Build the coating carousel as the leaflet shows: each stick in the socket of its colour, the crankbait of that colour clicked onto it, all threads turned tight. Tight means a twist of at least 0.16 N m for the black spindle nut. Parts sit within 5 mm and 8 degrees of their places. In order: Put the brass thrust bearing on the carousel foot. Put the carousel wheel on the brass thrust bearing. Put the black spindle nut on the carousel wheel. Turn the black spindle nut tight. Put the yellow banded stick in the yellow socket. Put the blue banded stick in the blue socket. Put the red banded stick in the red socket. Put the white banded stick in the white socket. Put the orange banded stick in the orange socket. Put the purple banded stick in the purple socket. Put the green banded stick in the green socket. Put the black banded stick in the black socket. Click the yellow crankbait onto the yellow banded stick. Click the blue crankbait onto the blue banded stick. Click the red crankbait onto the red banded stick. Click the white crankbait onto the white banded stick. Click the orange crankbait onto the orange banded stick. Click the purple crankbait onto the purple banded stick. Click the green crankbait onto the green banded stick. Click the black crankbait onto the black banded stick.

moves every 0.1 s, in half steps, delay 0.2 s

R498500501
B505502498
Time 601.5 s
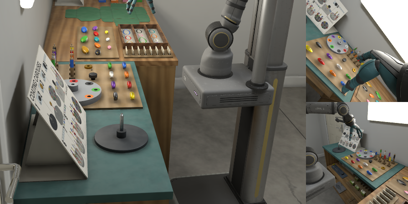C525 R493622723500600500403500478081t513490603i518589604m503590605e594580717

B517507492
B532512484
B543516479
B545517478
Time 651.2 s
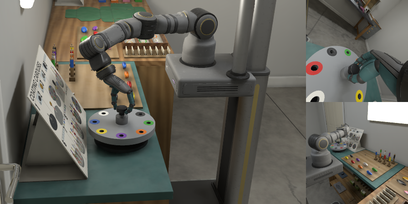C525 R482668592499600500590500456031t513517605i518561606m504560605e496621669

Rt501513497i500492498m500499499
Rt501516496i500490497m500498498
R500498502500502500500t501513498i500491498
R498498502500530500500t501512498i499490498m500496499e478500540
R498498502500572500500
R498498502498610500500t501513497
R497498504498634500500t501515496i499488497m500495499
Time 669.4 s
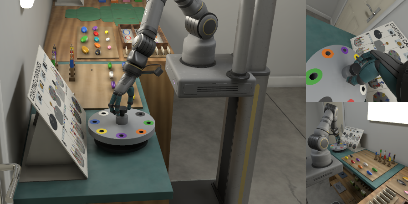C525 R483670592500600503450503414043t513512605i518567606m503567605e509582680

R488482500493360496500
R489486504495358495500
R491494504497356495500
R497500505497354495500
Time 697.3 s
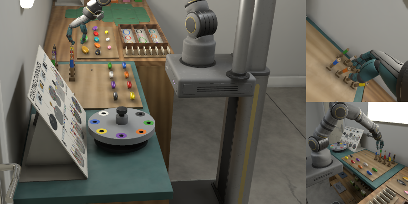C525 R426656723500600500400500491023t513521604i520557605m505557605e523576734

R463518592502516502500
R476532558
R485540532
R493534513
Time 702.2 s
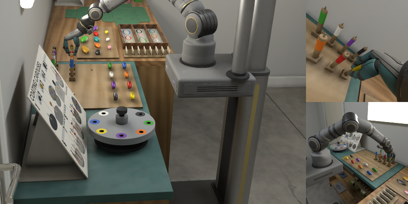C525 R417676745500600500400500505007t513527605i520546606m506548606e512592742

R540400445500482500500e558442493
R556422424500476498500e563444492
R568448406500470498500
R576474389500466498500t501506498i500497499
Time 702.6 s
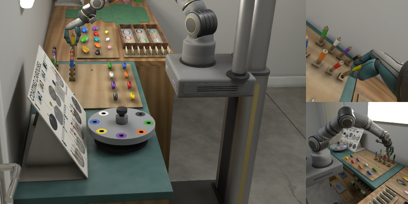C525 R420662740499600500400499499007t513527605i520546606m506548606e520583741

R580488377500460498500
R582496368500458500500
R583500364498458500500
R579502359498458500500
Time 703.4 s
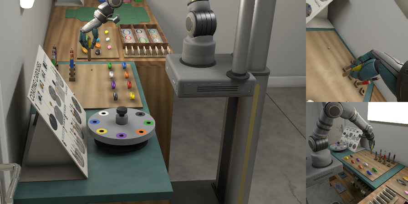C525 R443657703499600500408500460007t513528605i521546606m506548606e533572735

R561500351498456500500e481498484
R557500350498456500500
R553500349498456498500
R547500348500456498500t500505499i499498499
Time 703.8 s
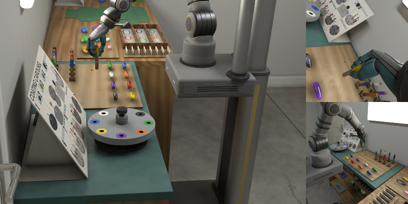C525 R452657683500600500418500443007t513528605i521546606m506548606e532571732

R543500348500456500500
R539498347498456500500
R536498344498456500500t500506498
R532498343498456500500
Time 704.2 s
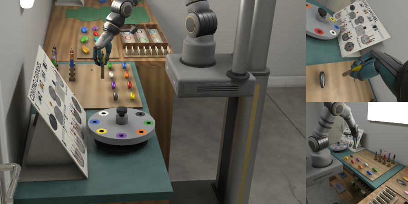C525 R460657657500600501435501424007t513527605i520546606m506548606e523571725

R528500342498456500500
R523500344498456500500
R520500343500458500500
R516498342500458500500e419568414
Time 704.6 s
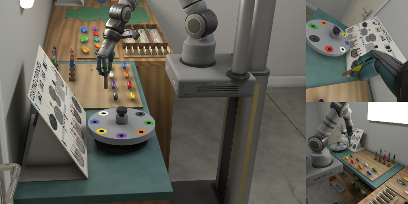C525 R465657633500600500455500411007t513528604i520546606m506548606e511576715

R512498341500458502500
R505498342498458502500
R501498341498458502500
R499500345498460500500
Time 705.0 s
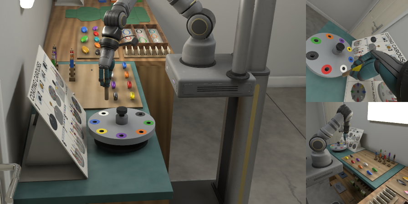C525 R468657609500600501476501403007t513528604i520546606m506548606e499587701

R495502352498462500500
R494512376498468500500
R494524407498476502500
R495538442500484502500
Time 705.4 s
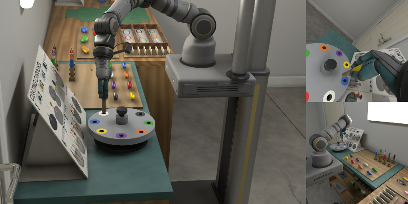C525 R467657585501600500497500400007t513528604i520546606m506548606e495602680

R496544471
R498534489
R498520498
hold
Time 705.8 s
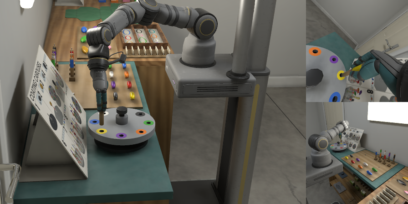C525 R467662575500600501506501400007t513528604i520546606m506548606e497610671

hold
hold
hold
hold
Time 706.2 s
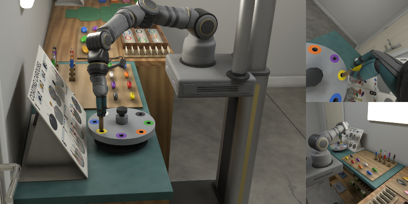C525 R467664575500600500507500400007t513528604i520546606m506548606e497610671

hold
R499498504
R499496504
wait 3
R501502504498500500500
R501504504496500499500
R501506504
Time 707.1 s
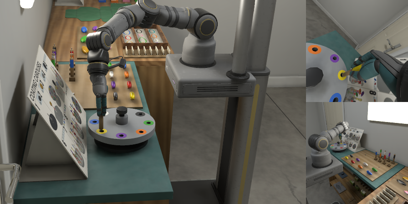C525 R467664575500600500506500400007t513528604i520546606m506548606e496610671

R499506504
R502506502498500500500
R500508502
R500508502
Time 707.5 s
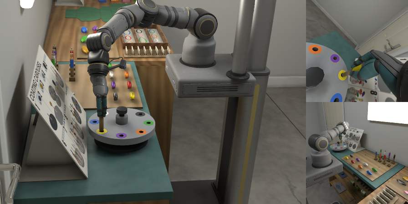C525 R467665575500600499506499400007t513528604i520546606m506548606e496610672

R500508502
hold
hold
hold
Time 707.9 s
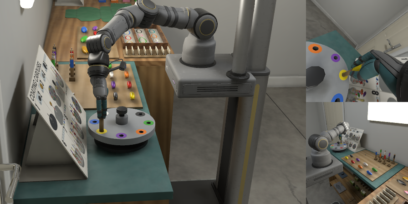C525 R467666575500600498506498400007t513528604i520546606m506548606e495611673

hold
R500508502
R500516502t500504499m499498499
R500520502t500501500i500499500m500499500
R500518502t500499500i500501500m500501500
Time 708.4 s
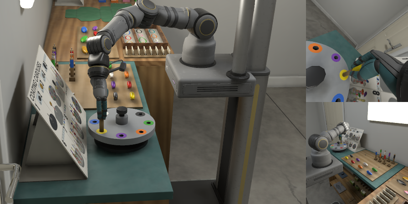C525 R467667575500600498506498400007t513528604i520546606m506548606e495611673

Rt500499500i500502500
Rt500498500i500502500m500502500
Rt500498500i500503500m500503500
R500496502t500494500i500507500m500507500
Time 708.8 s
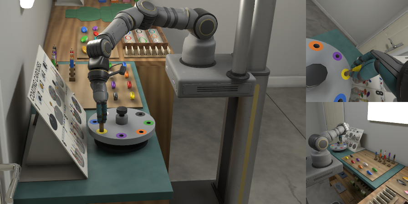C525 R467670575500600498506498400010t513526605i520548606m506550606e495612672

R500480502i500509500m500507500
R500458502t500497500
R500428502
R499402504
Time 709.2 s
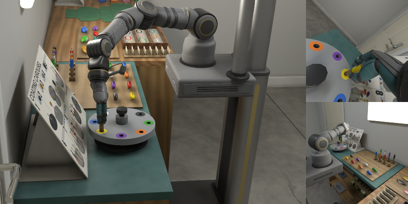C525 R467668575500600498506498400023t513521605i520556606m506557606e495611672

R498396508500502500500m500500499e509462506
R496402518500504500500
R488428538500510500500
R479454563500518500500
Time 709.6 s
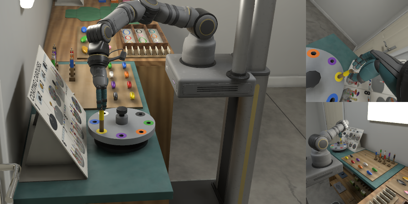C525 R467654576500600498506498400024t513521605i520557606m506557605e497606673

R468478596500526500500
R459494620500532500500
R456504636500536498500
R453508643500538498500e511446618
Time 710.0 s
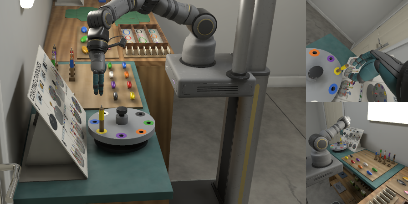C525 R463648587499600498494498400024t513521605i520557606m506557605e495597685

R452508645500540498500e520450612
R452508647500540498500
R452508645502540498500
R452508645502540498500
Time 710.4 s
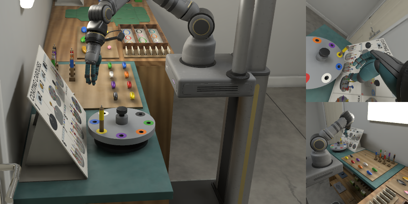C525 R456649609499600498474498403024t513521605i520557606m506557605e498589703

R452508645502540498500
R452508645500540498500
R452508645500540498500
R452508645502540498500
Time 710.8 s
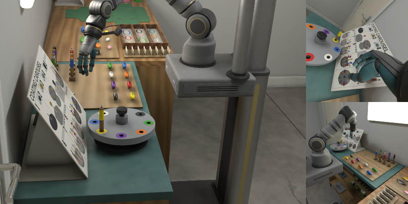C525 R448651631499600498454498411024t513521605i520557606m506557605e504583716

R452508645502540498500e542484555
R452508645502540498500
R450508645502540500500
R450508645502540500500
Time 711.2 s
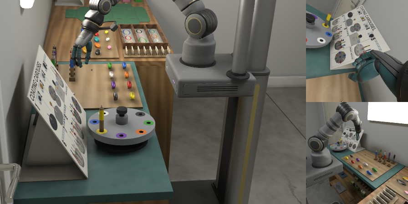C525 R441652653500600499437499423024t513521605i520557606m506557605e511580725

R450508645502540500500
R452508645500540500500
R452508645500540498500
R452508645500540498500
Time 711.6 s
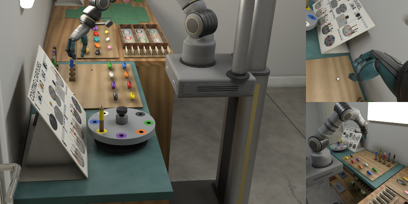C525 R433653675500600499422499438024t513521605i520557606m506557605e516579730

R451508641502538498500
R455510634502536500500e505514524
R461518611502530500500e498516520
R472528586502524500500e494516517
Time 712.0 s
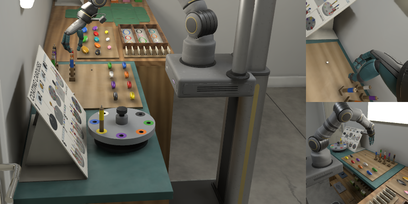C525 R426655696500600499411500455024t513521605i520557606m506557605e518580734

R483538554502516500500
R490544529
R495534513
hold
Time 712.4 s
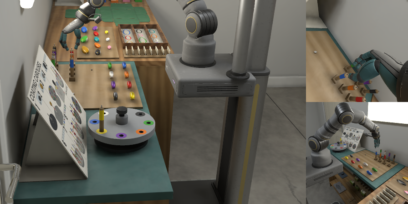C525 R423659707500600500406500465024t513521605i520557606m506557605e516582736

hold
hold
hold
hold
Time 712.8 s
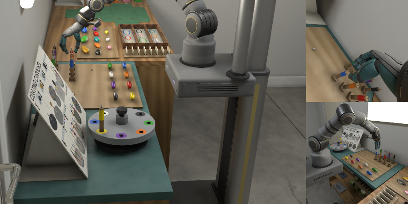C525 R422662708500600500406500465024t513521605i520557606m506557605e515583737

hold
R500500498
R500502498
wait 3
R498508498498500500500
R500516498
R500530498
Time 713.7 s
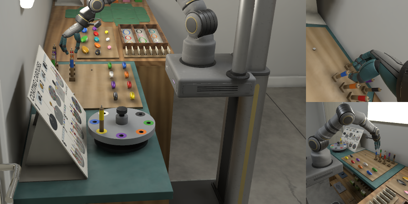C525 R423662707500600500406500465024t513521605i520557606m506557605e515583736

R500544500
R500562500
R498574500
R500570500
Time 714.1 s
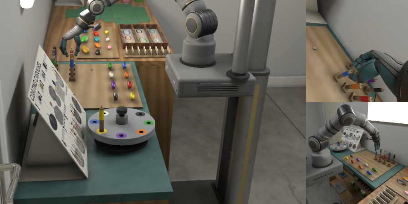C525 R423667707500600500406500465024t513521605i520557606m506557605e513585737

R500560500
R500538500
hold
R500508500
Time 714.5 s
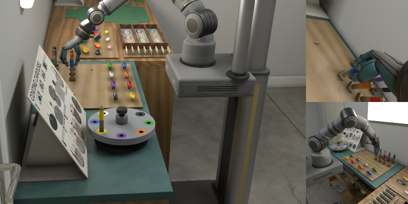C525 R423677707500600499406500465024t513521605i520557606m506557605e509589736

Rt500503500i500495499m500498500
Rt500506500i500493499m500495500
hold
Rt500505500i500495500m500495500
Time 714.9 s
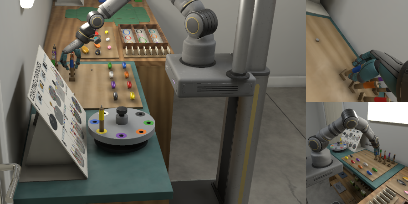C525 R423679707500600500406500465021t513522605i520555605m506556605e509589736

Rt500505500i500496500m500495500
Rt500505500i500496500m500495500
Rt499503500i500495500m500495500
Rt499500500i499495500m499500500
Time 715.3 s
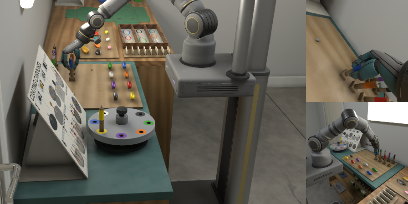C525 R423679707500600500406500465009t513528605i520549605m506551605e509589736

Rt500506498i499499499m499498499
Rt501508497
Rt501509498m500496499
Rt500506499i500498500
